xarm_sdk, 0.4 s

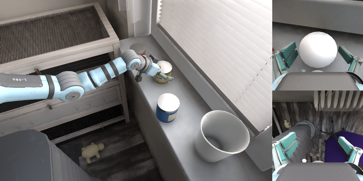R 337 -321 1126, 0 0 -100, 0 -100 0, 120. L 679 330 1000, 73 14 -66, 19 -98 0, 120. Camera 364 -165 1577, 20 59 -78, 93 -37 -3
right.set_servo_cartesian([337.1, -321.0, 1126.4, -179.9, 0.0, 0.0])
right.set_gripper_position(850)
left.set_servo_cartesian([679.2, 330.0, 999.8, 180.0, -48.3, 10.8])
left.set_gripper_position(850)

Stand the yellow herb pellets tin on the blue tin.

right.set_servo_cartesian([336.8, -320.9, 1126.5, -179.9, 0.0, 0.0])
left.set_servo_cartesian([679.4, 330.7, 1000.2, 179.9, -48.3, 10.8])
left.set_gripper_position(502)
